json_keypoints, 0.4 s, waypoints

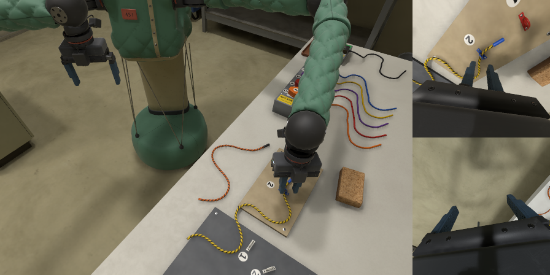R 640 -50 1035, 0 0 -100, 0 100 0, 110. L 913 490 852, 13 0 -99, 2 100 0, 26. Camera 1288 272 1502, -66 -1 -75, 2 100 -3
{"right": {"points": [639.8, -49.2, 1154.6, 639.5, -114.5, 1034.8, 639.6, 15.5, 1034.5]}, "left": {"points": [897.3, 490.6, 970.8, 913.4, 513.4, 851.9, 912.7, 467.1, 851.9]}}

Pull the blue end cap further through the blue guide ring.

{"right": {"points": [639.8, -48.9, 1154.6, 639.6, -114.1, 1034.8, 639.7, 15.9, 1034.5]}, "left": {"points": [879.1, 505.2, 969.5, 893.3, 523.2, 849.5, 871.0, 482.6, 849.7]}}
